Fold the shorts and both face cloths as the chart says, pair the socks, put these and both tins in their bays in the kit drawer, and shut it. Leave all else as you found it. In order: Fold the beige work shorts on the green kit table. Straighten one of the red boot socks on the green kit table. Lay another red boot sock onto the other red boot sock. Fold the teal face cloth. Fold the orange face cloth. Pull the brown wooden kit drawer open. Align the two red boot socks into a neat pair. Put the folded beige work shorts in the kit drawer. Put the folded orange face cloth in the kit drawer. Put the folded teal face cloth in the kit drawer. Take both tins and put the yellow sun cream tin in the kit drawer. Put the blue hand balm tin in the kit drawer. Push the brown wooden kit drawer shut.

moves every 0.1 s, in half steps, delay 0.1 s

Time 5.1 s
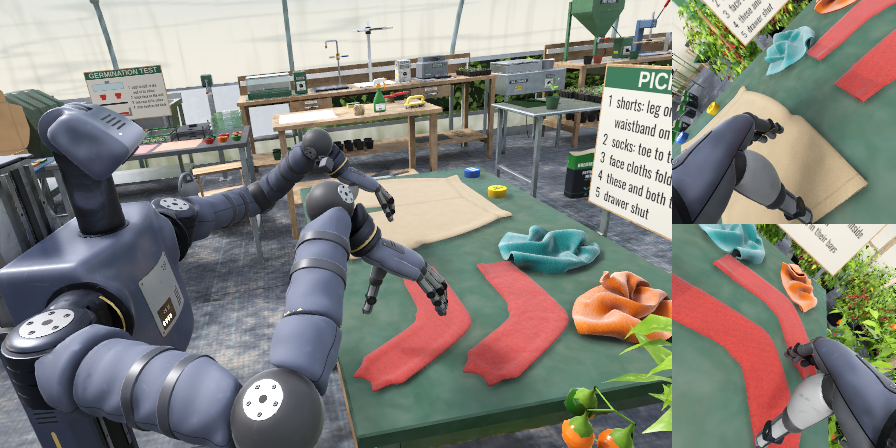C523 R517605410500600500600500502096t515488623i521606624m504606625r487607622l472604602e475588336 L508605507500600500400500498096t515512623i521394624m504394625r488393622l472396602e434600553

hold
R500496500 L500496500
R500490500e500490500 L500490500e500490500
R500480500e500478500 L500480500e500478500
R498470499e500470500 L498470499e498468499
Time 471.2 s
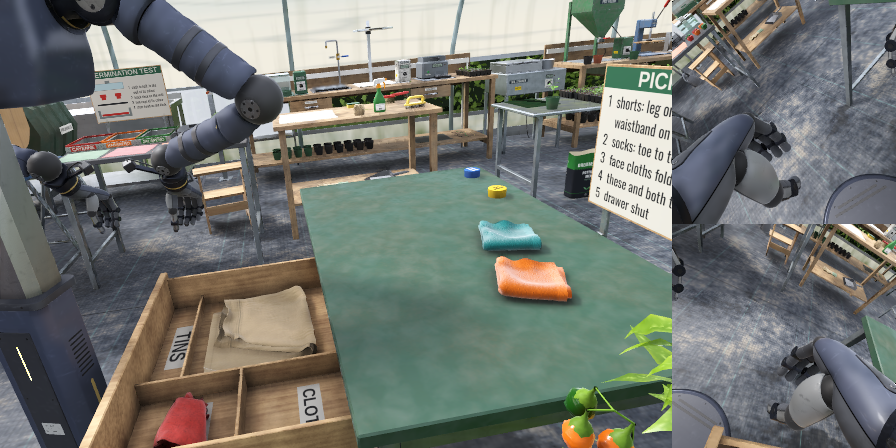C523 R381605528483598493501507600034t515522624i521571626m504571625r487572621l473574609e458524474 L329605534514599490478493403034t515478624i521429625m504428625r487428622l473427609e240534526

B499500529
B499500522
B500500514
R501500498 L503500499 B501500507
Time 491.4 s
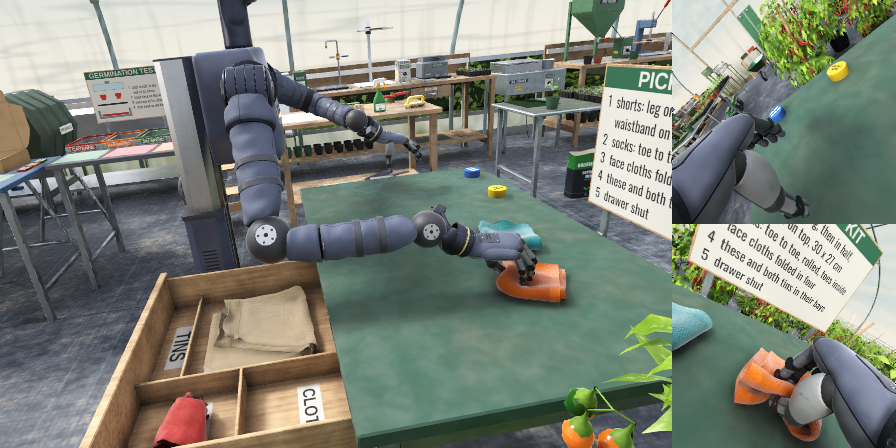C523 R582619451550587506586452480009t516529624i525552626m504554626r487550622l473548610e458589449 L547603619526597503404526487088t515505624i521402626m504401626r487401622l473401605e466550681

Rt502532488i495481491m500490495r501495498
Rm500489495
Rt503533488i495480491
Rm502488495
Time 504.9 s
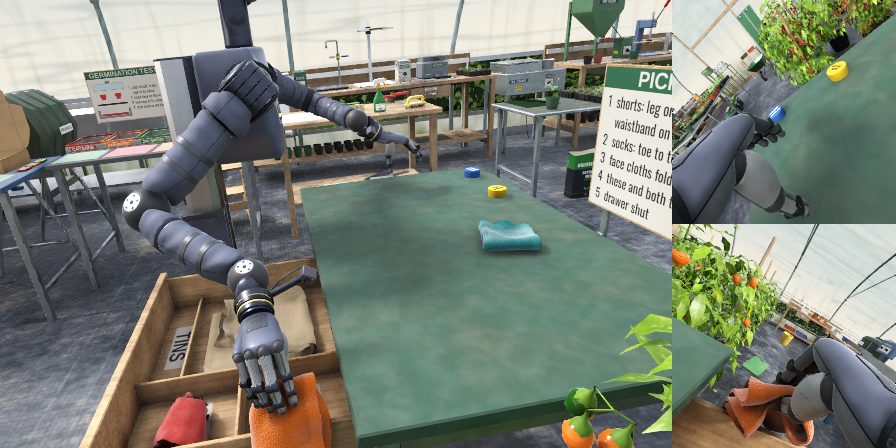C523 R469620377524583450511447416006t509528626i521548625m504552628r487547622l473548610e392574468 L547603619526597503404526487088t515505624i521402626m504401626r487401622l473401605e466549681

R496524538508500502500
R495528538508500502500i499492497e491500518
R495530536506500501500e494502517
R496532531506500501500e498506517
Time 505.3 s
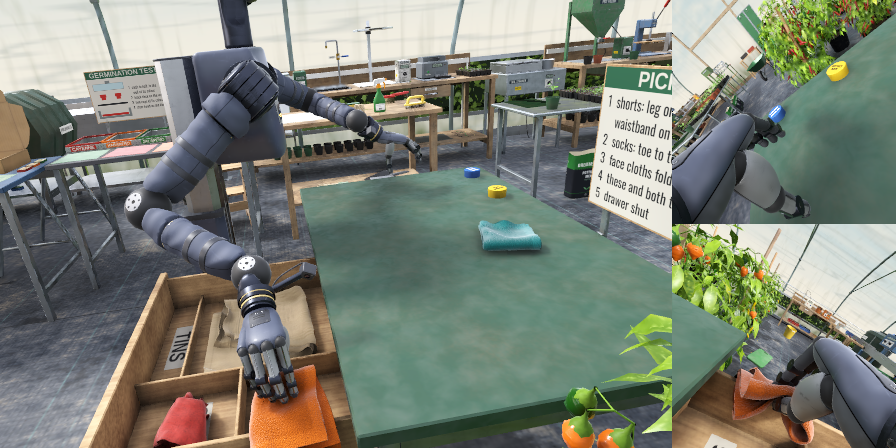C523 R468625386524586455512451413007t510528626i521548625m504552628r487547622l473548610e390575474 L548603619526597503404526487088t515505624i521402626m504401626r487401622l473401605e466549681

R497536528509500500500
R497540523508500502500
R496542521508500502500
R498542521506500501500
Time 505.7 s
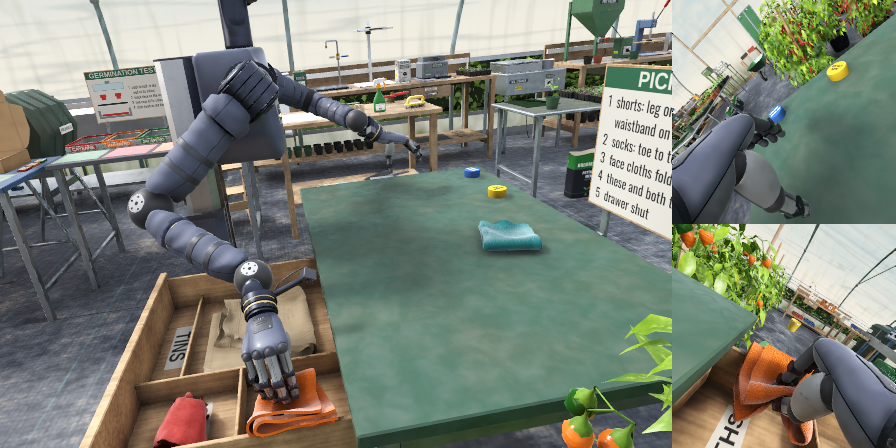C523 R467633393523588459512456411006t509528626i521547625m504552628r487547621l473548610e390577478 L548603619526597503404526487088t515505624i521402626m504401626r487401622l473401605e466550681

R498542521507500499500
R496540522509500500500t507524494i499492497
R496540522510500503500t507522494i499493497e502502501
R498540521510500503500e503502499
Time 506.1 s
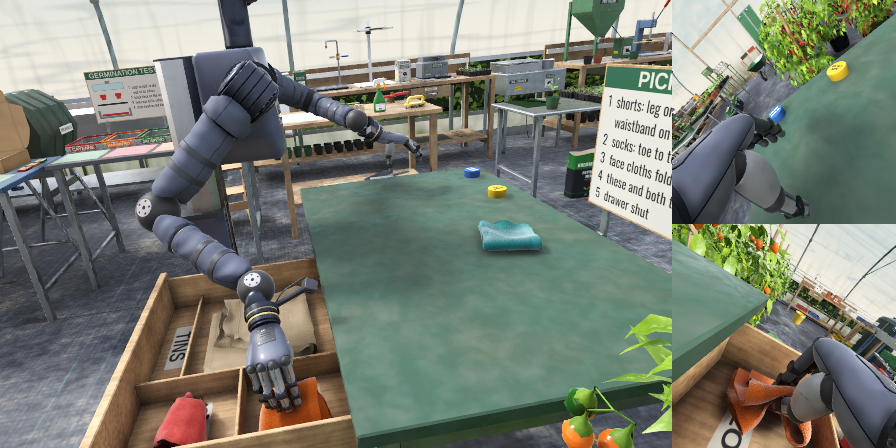C523 R467642398523591464512461409006t510528626i521547624m504552627r487547621l473548610e392580481 L548603619526597503404526487088t515505624i521402626m504401626r487401622l473401605e466550681

R498536521509500500500e503504504
R497530523509500500500
R496520521506500501500
R496514516504500502500
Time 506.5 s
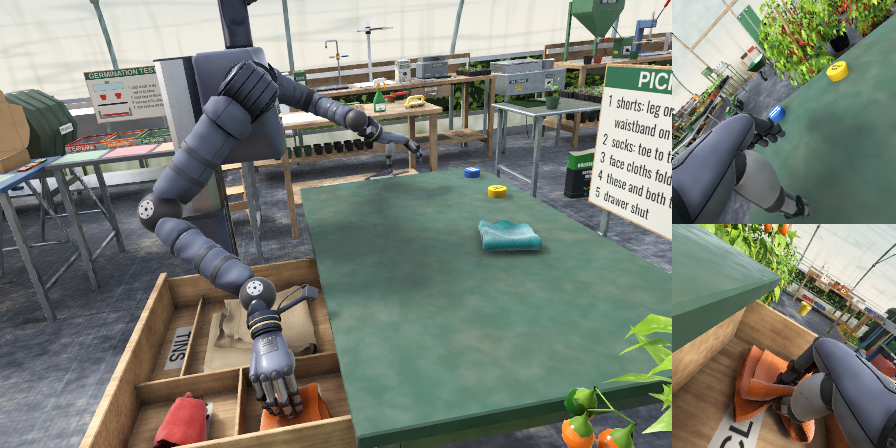C523 R466650403522593471513467406006t509528626i520547624m504552627r487547621l473548610e392581482 L548603619526597503404526487088t515505624i521402626m504401626r487401622l473401605e466550681

R497510510t507525492i500491496m501490495
Rt507528491i499490495m501489495r501498499
Rt507531490i498488495
Rt507533488i498487494m500488494r501497499
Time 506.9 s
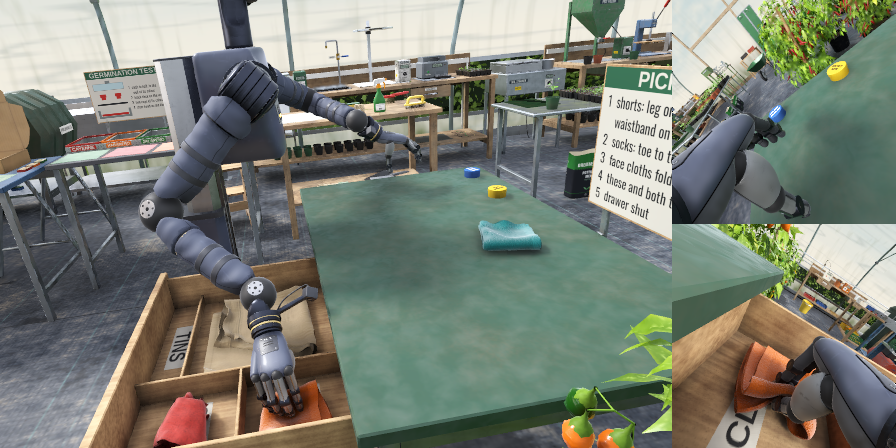C523 R466652405521593471513468406006t510528626i521547625m505552627r487548621l473548610e392581483 L547603619526597503404526487088t515505624i521402626m504401626r487401622l473401605e466550681

Rt508536486i498485493m500487493
Rt508537485m500486493
hold
R498506499
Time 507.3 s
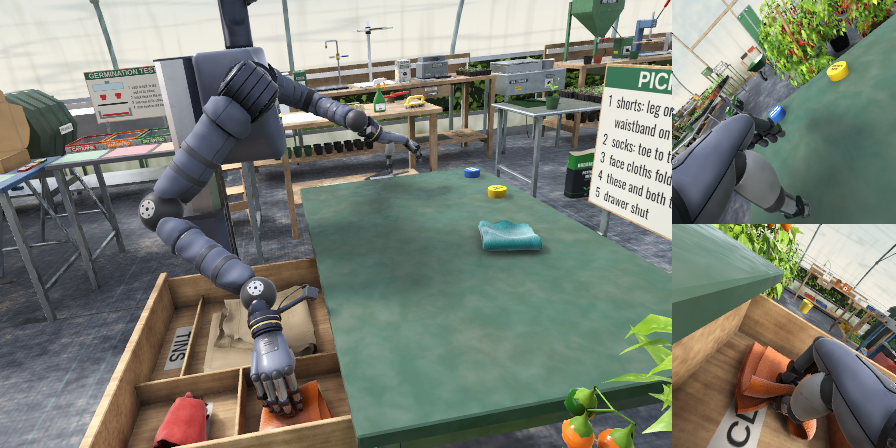C523 R466652405521593472513468406005t510529625i521547624m502552627r488547621l473548610e392581483 L548603619526597503404526487088t515505624i521402626m504401626r487401622l473401605e466550681

Rr500498499
Rm504488494
Rt508531488i498490495m503492495r500502500l499504500
Rt506512496i500508501m501508499r499515502l496514502
Rt505491499i501526502m500522499r499525502l498525501
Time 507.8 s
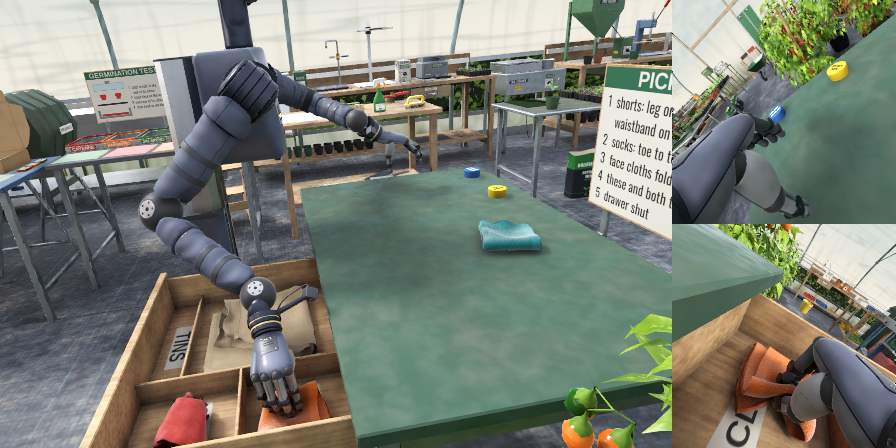C523 R466652405521594472513468406005t510529625i520547625m504552627r488546621l473549610e392581483 L547603619526597503404526487088t515505624i521402626m504401626r487401622l473401605e466550681

Rt506484500i502529501m501524499r499527501l500526500
Rt504479500i501525499m501519498r501520499
Rt501489499m501511498r501512498l502508498
Rt500497499i500504499m500504499r501506499l502504499
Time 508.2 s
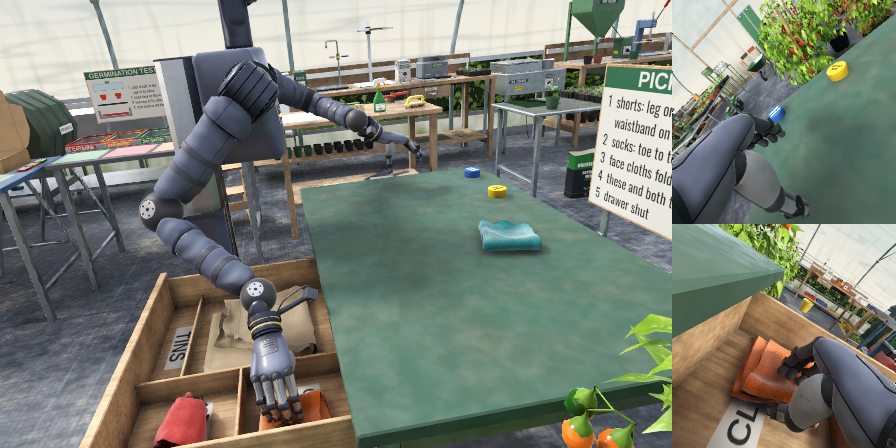C523 R466653405521594472513469406045t515517625i521576626m504576626r487575622l471577611e392581483 L548603619526597503404526487088t515505624i521402626m504401626r487401622l473401605e466550681

Rt499501500i500499500m500500501r500502500l501503499
Rm500499501
hold
R499500502
R498500508
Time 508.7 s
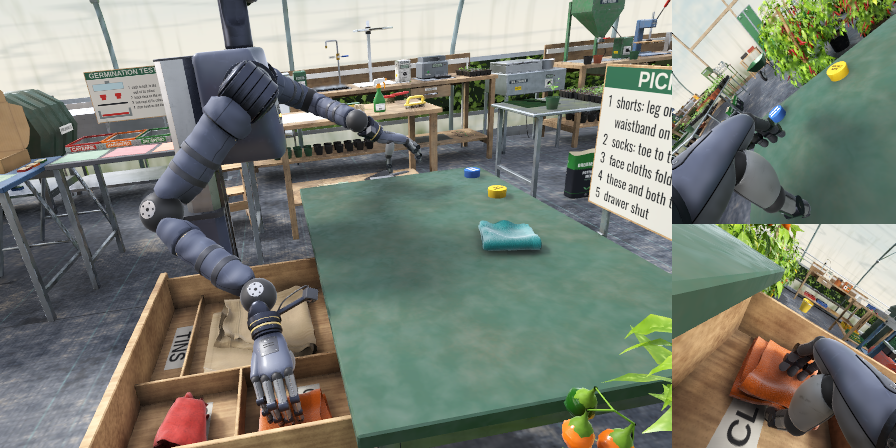C523 R466653405521594472513469406051t515514624i521580625m504580626r488580621l472582609e392581483 L548603619526597503404526487088t515505624i521402626m504401626r487401622l473401605e466550681

R499502511
R500502509
R499502506
R499502506
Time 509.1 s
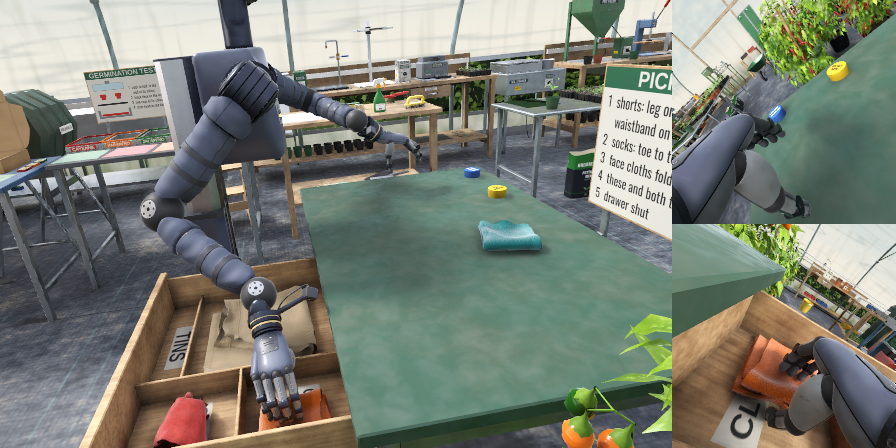C523 R466653407521594472513469406051t515514624i521580625m504580626r488580621l472582609e392581485 L548603619526597503404526487088t515505624i521402626m504401626r487401622l473401605e466550681

R499502506
R499502506
R499502506503500499500
R499502506
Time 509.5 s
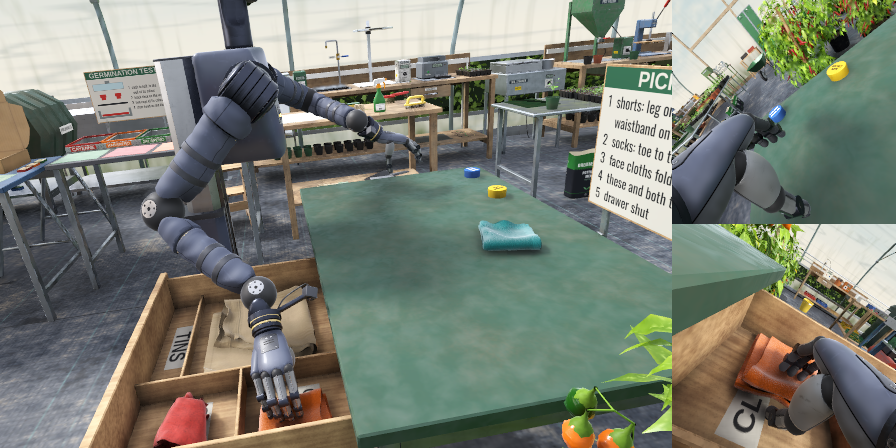C523 R465653408521594472513469406049t515515624i521580625m504580626r488580621l472582609e392581486 L548603619526597503404526487088t515505624i521402626m504401626r487401622l473401605e466550681

R498502504504500500500
R500502504506500501500t500498501
R500500504508500502500
R499500506508500502500t500497500
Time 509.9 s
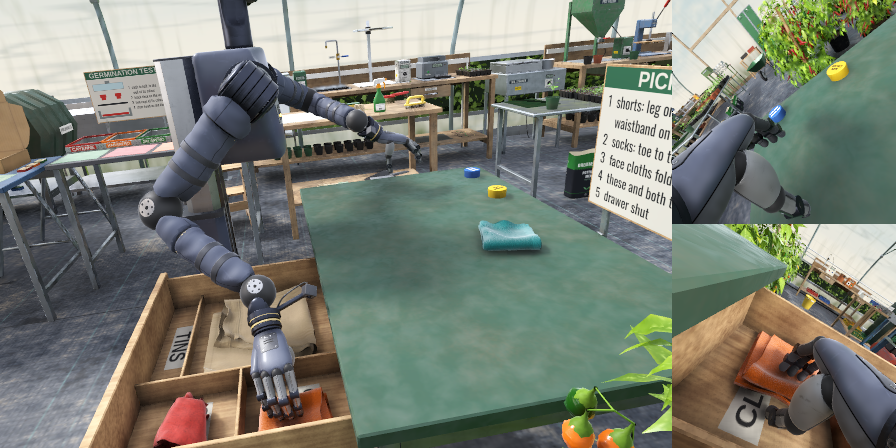C523 R465653409521595475513472405049t515516624i521580625m504580626r488580621l472582609e391580485 L547603619526597503404526487088t515505624i521402626m504401626r487401622l473401605e466550681

R499502506506500501500t500498500m499499500
R500500504504500500500t500499500
R498500504504500502500
R499500502502500501500t500501500m500498499
